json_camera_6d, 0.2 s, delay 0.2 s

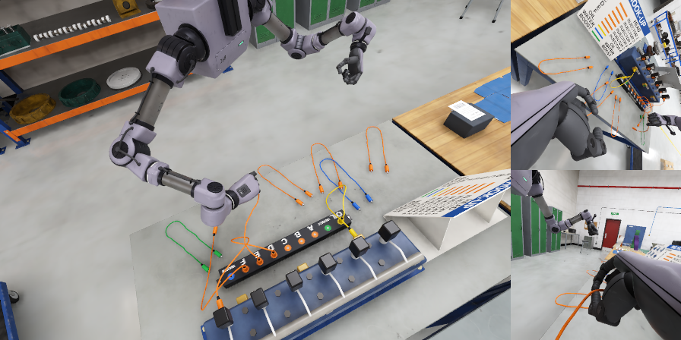R -21 43 915, 17 -2 99, 77 -62 -15, 0, tips 16 38 108, 21 51 109, 5 45 62, -12 43 56, -28 40 51. L 352 -382 1014, -83 56 -5, -55 -82 -17, 12, tips 15 -27 108, 23 -66 109, 5 -43 74, -11 -40 66, -27 -37 59. Base. Camera 893, -13 -60 -79
{"right": {"position": [-0.021, 0.043, 0.915], "rotation": [-0.612, -0.786, 0.087, 0.772, -0.617, -0.149], "gripper": 0.000, "thumb": [0.016, 0.038, 0.108], "index": [0.021, 0.051, 0.109], "middle": [0.005, 0.045, 0.062], "ring": [-0.012, 0.043, 0.056], "little": [-0.028, 0.040, 0.051]}, "left": {"position": [0.352, -0.382, 1.014], "rotation": [0.141, 0.114, -0.983, -0.547, -0.819, -0.174], "gripper": 0.012, "thumb": [0.015, -0.027, 0.108], "index": [0.023, -0.066, 0.109], "middle": [0.005, -0.043, 0.074], "ring": [-0.011, -0.040, 0.066], "little": [-0.027, -0.037, 0.059]}, "base": [0.000, 0.000, 0.000]}

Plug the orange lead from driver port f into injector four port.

{"right": {"position": [0.026, 0.074, 0.944], "rotation": [-0.512, -0.824, 0.241, 0.800, -0.560, -0.214], "gripper": 0.000, "thumb": [0.017, 0.047, 0.104], "index": [0.020, 0.042, 0.104], "middle": [0.005, 0.045, 0.063], "ring": [-0.012, 0.043, 0.056], "little": [-0.027, 0.040, 0.051]}, "left": {"position": [0.352, -0.382, 1.014], "rotation": [0.142, 0.114, -0.983, -0.547, -0.819, -0.174], "gripper": 0.012, "thumb": [0.016, -0.028, 0.108], "index": [0.022, -0.066, 0.109], "middle": [0.005, -0.043, 0.073], "ring": [-0.011, -0.040, 0.065], "little": [-0.027, -0.037, 0.060]}, "base": [0.000, 0.000, 0.000]}
